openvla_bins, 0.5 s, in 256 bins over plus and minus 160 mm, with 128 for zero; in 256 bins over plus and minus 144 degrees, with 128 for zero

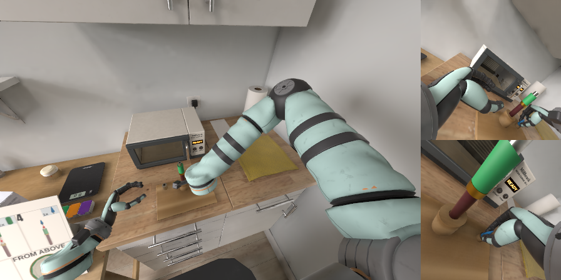R -35 155 575, -2 70 72, 4 -71 70, 0, tips 13 31 104, 13 48 105, 5 37 60. L -226 164 453, 84 -29 46, 54 56 -63, 33, tips 13 -16 104, 18 -62 106, 4 -62 105. Base. Camera 675, 2 -75 -66

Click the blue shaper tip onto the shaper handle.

128 120 121 128 128 128 0 128 128 128 129 126 127 128 128 126 137 123 131 128 128 128 105 128 128 128 128 128 128 128 128 128 128 128 128
